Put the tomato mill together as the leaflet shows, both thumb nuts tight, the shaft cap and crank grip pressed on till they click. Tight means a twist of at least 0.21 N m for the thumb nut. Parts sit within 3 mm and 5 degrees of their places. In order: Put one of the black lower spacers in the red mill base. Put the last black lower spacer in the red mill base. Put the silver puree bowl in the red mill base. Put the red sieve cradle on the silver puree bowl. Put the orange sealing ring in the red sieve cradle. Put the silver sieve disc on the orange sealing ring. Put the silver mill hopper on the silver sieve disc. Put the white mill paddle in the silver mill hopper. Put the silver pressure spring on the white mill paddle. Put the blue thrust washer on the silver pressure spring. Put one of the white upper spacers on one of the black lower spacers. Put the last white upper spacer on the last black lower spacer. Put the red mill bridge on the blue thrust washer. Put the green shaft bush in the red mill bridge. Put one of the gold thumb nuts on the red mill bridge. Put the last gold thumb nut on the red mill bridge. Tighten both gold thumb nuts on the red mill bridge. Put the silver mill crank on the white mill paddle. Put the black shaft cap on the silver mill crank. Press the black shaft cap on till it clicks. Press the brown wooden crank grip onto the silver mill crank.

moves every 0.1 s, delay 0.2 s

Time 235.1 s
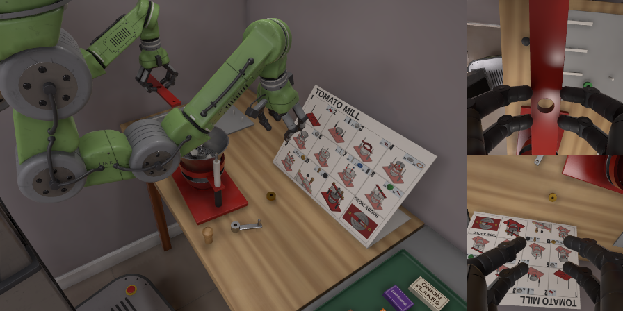C541 R527623424522595522429500571043t519470646i518530646m482530646r482470646e457605379 L430646511501600500581499559028t518523630i518479630m482479630r482522630e381604456

hold
Li500515493r500482490
hold
hold
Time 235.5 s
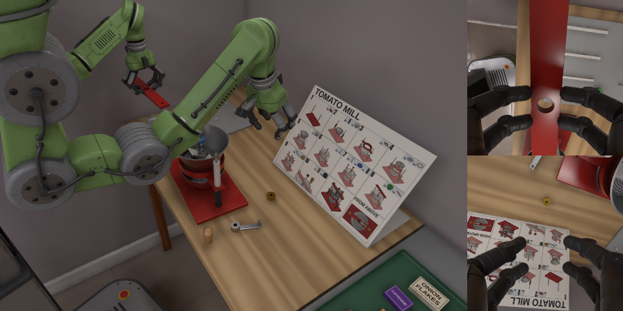C541 R523623425521595523427500568043t519470646i518530646m482530646r482470646e455605378 L423646509501600500579499561028t518523630i518479630m482479630r482522630e376605452

hold
hold
hold
hold
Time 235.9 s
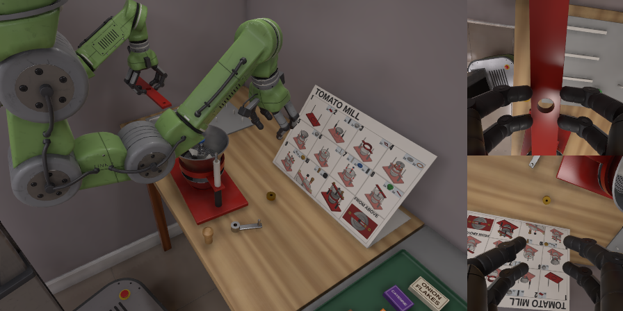C541 R524623426521595523427500568043t519470646i518530646m482530646r482470646e455605378 L423647510501600500579500561028t518523630i518479630m482479630r482522630e375604452

hold
L510493493500501500500
L521485483500502500500
L530479476501502500500
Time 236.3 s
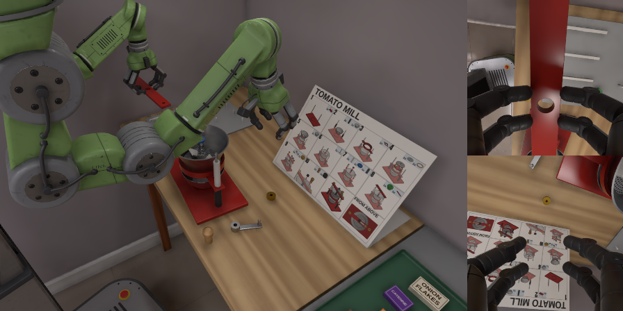C541 R524623426521595523427500568043t519470646i518530646m482530646r482470646e455605378 L424647510501600500579500561028t518523630i518479630m482479630r482522630e376604452

L535478471501503499500
L537483467500503499500
L536489464500503500500
L534492461500503500500
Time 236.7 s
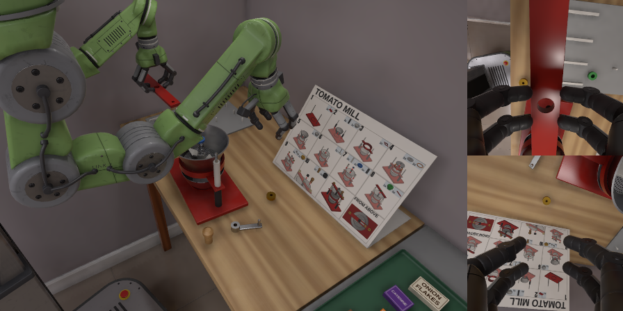C541 R523623426521595523427500568043t519470646i518530646m482530646r482470646e455605378 L435639501501600501581499559028t518523630i518479630m482479630r482522630e381601451

L531493459500504499500
L527493456499504499500
L524493453499504499500
L521494452500503499500
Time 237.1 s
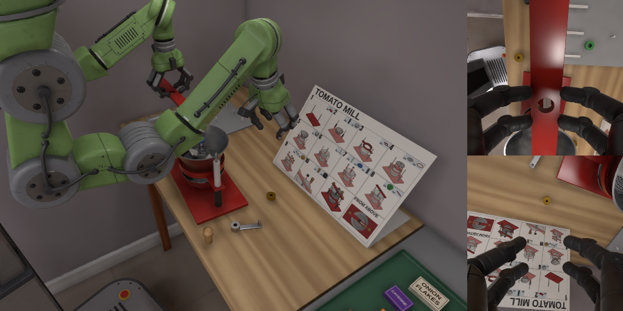C541 R524624426521595523427500568043t519470646i518530646m482530646r482470646e455605378 L451636485500600501584499555028t518523630i518479630m482479630r482522630e387599447

L518496451500503499500
L514498451500504499500
L511501452500504499500
L508503459e503502487
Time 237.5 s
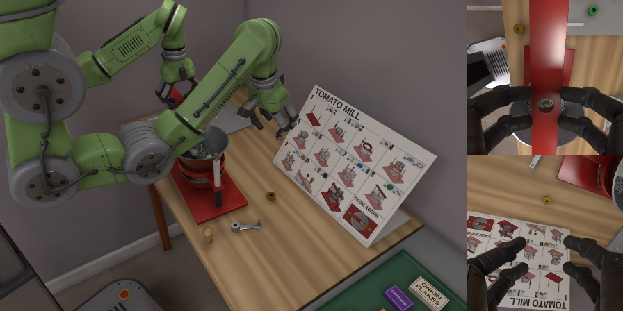C541 R524623426521595523427500568043t519470646i518530646m482530646r482470646e455605378 L461634465501600501586498551028t518523630i518479630m482479630r482522630e391598441

L504504468499502500500e502501490
L501503480e501502494
L500502489e501502497
Le500500499
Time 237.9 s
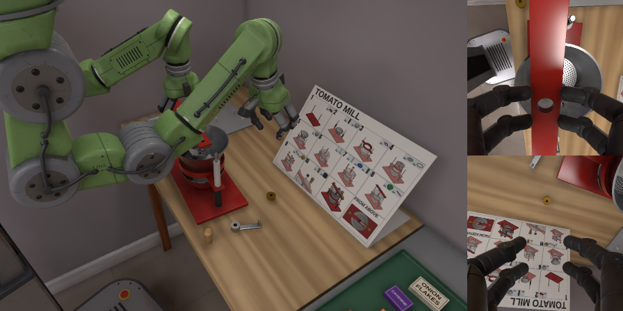C541 R524623426521595523427500568043t519470646i518530646m482530646r482470646e455605378 L465635447501600502588498547028t518523630i518479630m482479630r482522630e392599435

L498499499
hold
hold
hold
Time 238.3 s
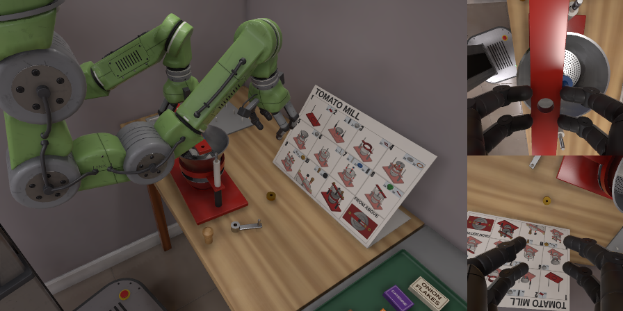C541 R524623426521595523427500568043t519470646i518530646m482530646r482470646e455605378 L465636444501600501589498546028t518523630i518479630m482479630r482522630e392600434

hold
hold
L498498501
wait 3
L506499503
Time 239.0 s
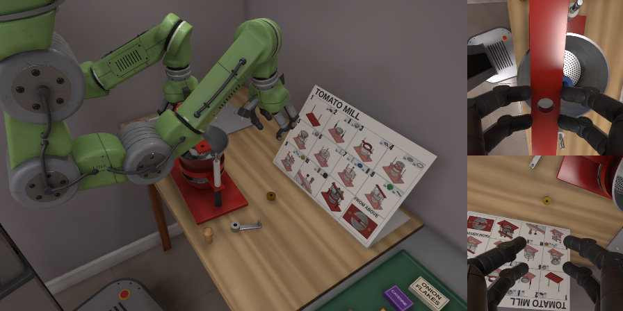C541 R524624426521595523427500568043t519470646i518530646m482530646r482470646e455605378 L465636445502600501589498546028t518523630i518479630m482479630r482522630e392599434

L514500507e514494504
L516501508e516494504
L514502507e514497504
L509502505e509500503
